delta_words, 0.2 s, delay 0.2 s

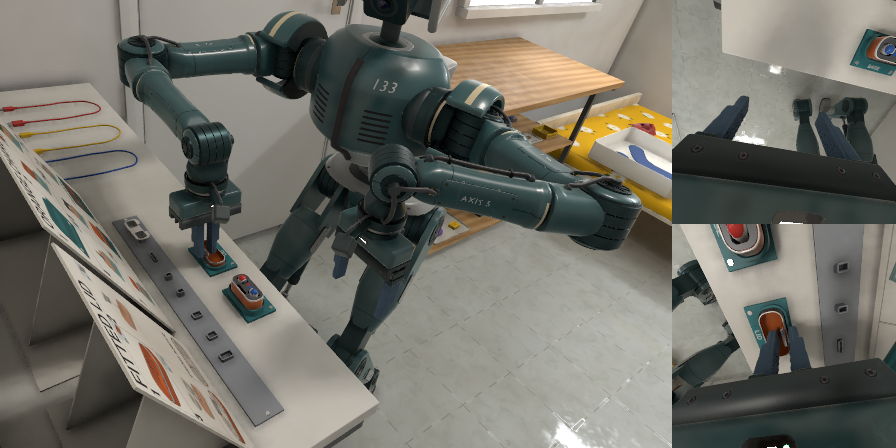R -129 616 723, 1 100 -1, -77 1 -63, 14. L 132 537 582, 0 100 0, -63 0 77, 88. Base. Camera 1429, 10 58 81, 98 -17 0

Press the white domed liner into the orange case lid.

R up 14 cw 5 open 41 L right 0
